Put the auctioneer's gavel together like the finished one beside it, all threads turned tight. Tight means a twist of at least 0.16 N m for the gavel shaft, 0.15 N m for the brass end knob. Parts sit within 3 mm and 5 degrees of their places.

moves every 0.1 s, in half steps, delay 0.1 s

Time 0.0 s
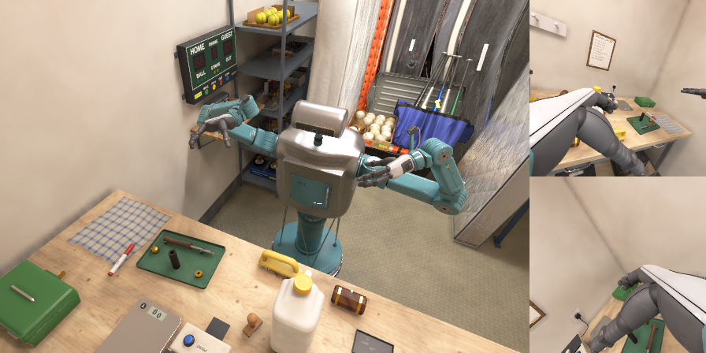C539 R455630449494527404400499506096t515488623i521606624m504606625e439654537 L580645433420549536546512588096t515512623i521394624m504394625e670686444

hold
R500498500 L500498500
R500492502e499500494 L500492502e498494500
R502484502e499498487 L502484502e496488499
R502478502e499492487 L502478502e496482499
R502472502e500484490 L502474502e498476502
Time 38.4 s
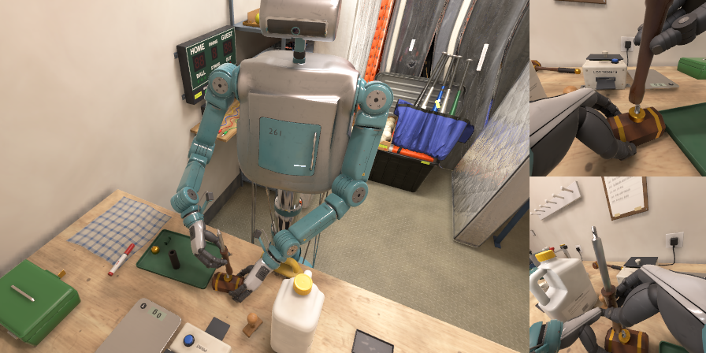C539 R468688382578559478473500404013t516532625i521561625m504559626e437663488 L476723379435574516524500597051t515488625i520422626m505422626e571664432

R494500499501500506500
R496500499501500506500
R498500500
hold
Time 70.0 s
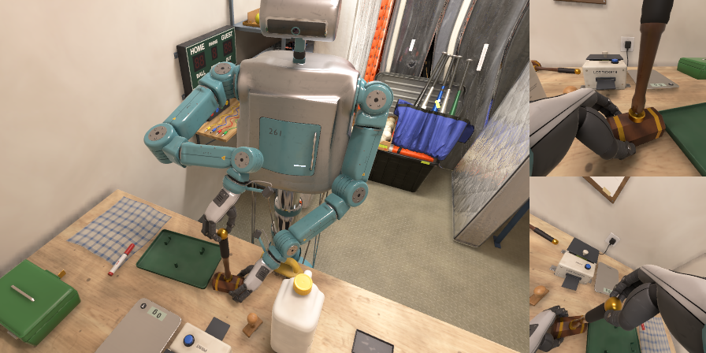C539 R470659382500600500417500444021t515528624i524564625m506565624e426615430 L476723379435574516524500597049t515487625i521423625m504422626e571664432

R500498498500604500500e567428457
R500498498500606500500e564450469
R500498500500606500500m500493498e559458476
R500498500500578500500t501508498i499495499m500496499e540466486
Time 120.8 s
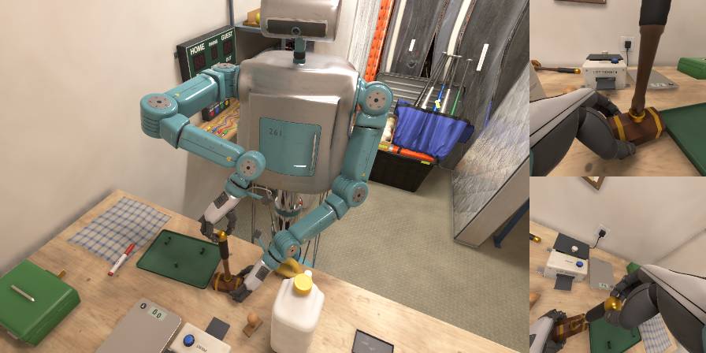C539 R469660382500600500407500462022t515528624i524566625m506565625e429592425 L476723379435574516524500597049t515487624i521423625m504422625e571664432

R500502498500610500500e570496472
R500502500500610500500e560494478
R500500500500584500500t500505499i500498499m500498499e548484488 Le500502500
R500500498500540500500t501500500i500500501m500499500
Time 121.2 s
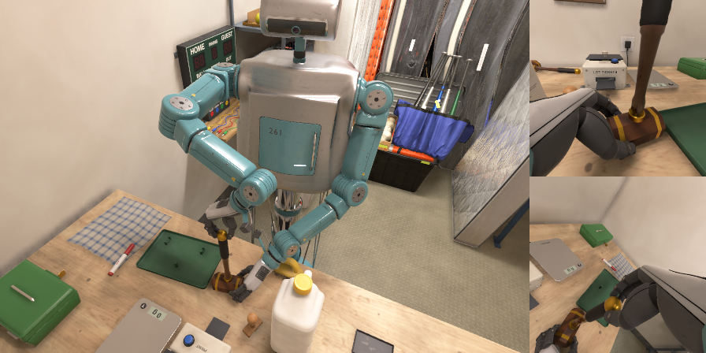C539 R470660382500600500409500541022t515528624i524566625m506565625e444589418 L476723379435574516524500597049t515487624i521423625m504423625e570664432

R498500498500510500500t500499500i500501500m500501500
Rt500498500i500502500m500502500
Rt500498500i500502500m500503500
Rt500498500i500503500m500503500
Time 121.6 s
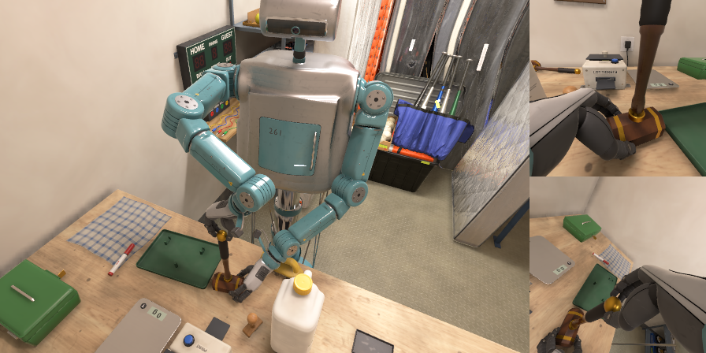C539 R469660381500600500413500550026t515526624i524567625m506567625e447588418 L476723379435574516524500597049t515487624i521423625m504423625e571664432

hold
R500500500t500498500m500502500
hold
hold
R500500500500476500500t501500500
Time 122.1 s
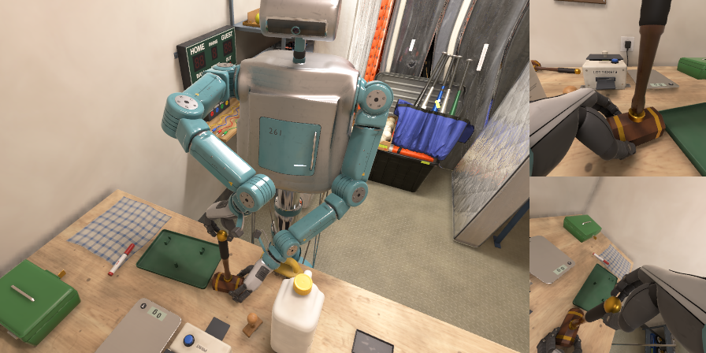C539 R470660382500600500413500549031t514523624i524570625m506570625e447588418 L476723379435574516524500597049t515487624i521423625m504423625e571664432

R498500500500432500500
R498500500500402500500e466460515
R498500500500392500500i500501500
R498500500500390500500
